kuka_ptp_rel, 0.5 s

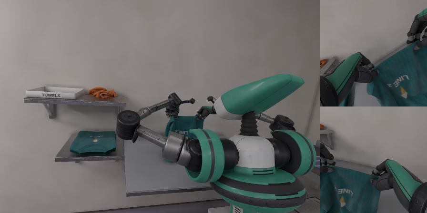R joints 116 44 -80 117 56 -68 94, 565 -9 1079, 31 47 -82, 95 -12 28, 3, tips 11 43 122, 19 58 126, 4 62 127, -12 57 120, -28 54 109. L joints 130 64 -91 119 70 -61 59, 566 150 1078, 32 -20 -93, -93 11 -34, 0, tips 23 -46 122, 15 -60 126, 4 -53 124, -12 -49 122, -28 -52 109. Torso joints 159. Base. Camera -476 514 1354, 95 -24 -19, -22 -97 9

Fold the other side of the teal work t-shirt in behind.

R: PTP_REL {A1 -1.50, A2 -1.07, A3 -3.36, A4 -2.95, A5 -3.42, A6 3.75, A7 -0.19}
R: GRIP(0.0)
L: PTP_REL {A1 -3.45, A2 -1.31, A3 -1.49, A4 -2.52, A5 -3.91, A6 3.80, A7 0.30}
